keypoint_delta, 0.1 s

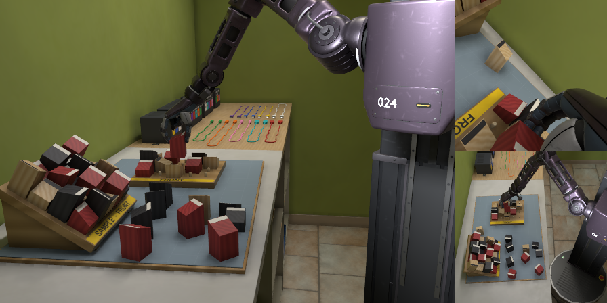R -145 267 1167, 0 100 -1, -100 0 6, 34, tips 12 15 104, 20 62 105, 6 62 105, -8 35 47, -18 35 43. Base. Camera 393, -1 25 97, 100 2 0

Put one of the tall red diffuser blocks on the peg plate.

R501500501484500502514500501t503531490i498484496m499484495r500500500l501499501 B500500500
